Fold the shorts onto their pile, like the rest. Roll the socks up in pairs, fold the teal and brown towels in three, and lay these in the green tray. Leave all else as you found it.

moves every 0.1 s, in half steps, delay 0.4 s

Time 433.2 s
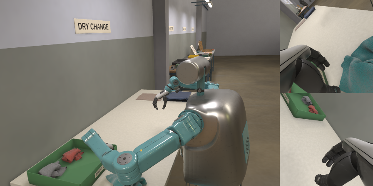C515 R534630633495600499400495492032t516523624i521570625m504571626e630599640 L454657502501600502468502405054t515488624i521419626m504419625e486613423

hold
hold
hold
L502512501
L503526499
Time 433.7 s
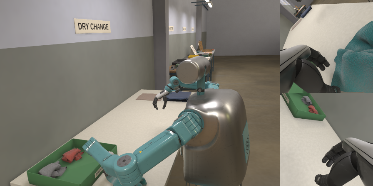C515 R534630633495600499400495492032t516523624i521570625m504571626e630599639 L454669502501600501465502406054t515488624i521419626m504419625e486616425

L504534498
L503532499502502501500
L503522499
L500508500500500500500
hold
hold
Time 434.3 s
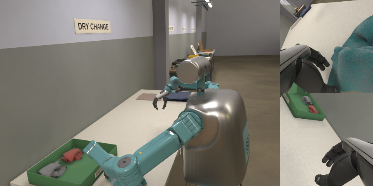C515 R534630633495600499400495492032t516523624i521570625m504571626e630599639 L454672502501600501465502406054t515488624i521419626m504419625e487618425

hold
L500502500
hold
L500504500
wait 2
L500504500
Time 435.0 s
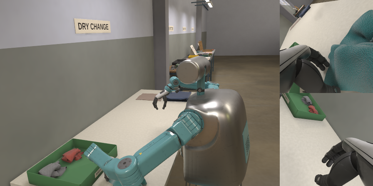C515 R534630633495600499400495492032t516523624i521570625m504571626e630599639 L455676502501600502465502406054t515488624i521419626m504419625e487619426

Lt499500500
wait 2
Li500500499
Lt500497500i500503500m500503500
Lt500495500i500505500m500505500
hold
Lt500496500i500505500m500505500
L500504500t500496500i500505500m500505500
Lt500496500i500505500m500505500
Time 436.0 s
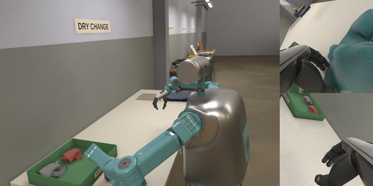C515 R534630633495600499400495492032t516523624i521570625m504571626e630599639 L455676502501600502465502406052t515487624i521420625m504420625e487619426

Lt500496500i500505500m500505500
Lt500496500i500505500m500505500
Lt500496500i500505500m500505500
Lt500496500i500505500m500505500
Lt500496500i500505500m500505500
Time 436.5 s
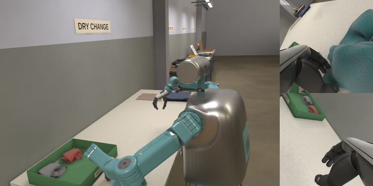C515 R534630633495600499400495492032t516523624i521570625m504571626e630599639 L455677502501600502465502406039t515481624i521427625m504428625e487619426

Lt500496500i500505500m500505500
Lt500496500i500505500m500505500
Lt500495500i500506500m500505500
Lt500495500i500506500m500505500
Lt500495500i500506500m500505500
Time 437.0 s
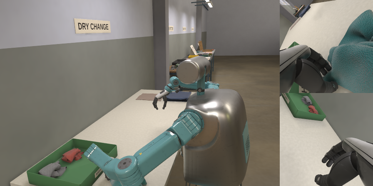C515 R534630633495600499400495492032t516523624i521570625m504571626e630599639 L455676502501600502465502406026t515476624i521434626m504436625e487619426

Lt500495500i500506500m500505500
Lt499495500i500506500m500505500
Lt499495500i500506500m500505500
L501506498t500495500i500507499m500506500
L501506498t500494499i500507498m500506499
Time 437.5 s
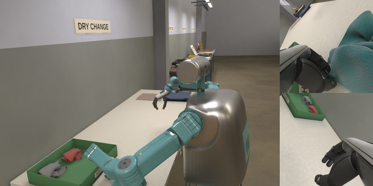C515 R534630633495600499400495492032t516523624i521570625m504571626e630599639 L455676502501600502465502406013t516470624i521441626m504443625e487619426

L501504498t500496499i500504499m500502499
Lt501485496i499510497m500505497
Lt502475491i498517493m501509495
Lt504468486i497521490m501512494
hold
Lt503468486
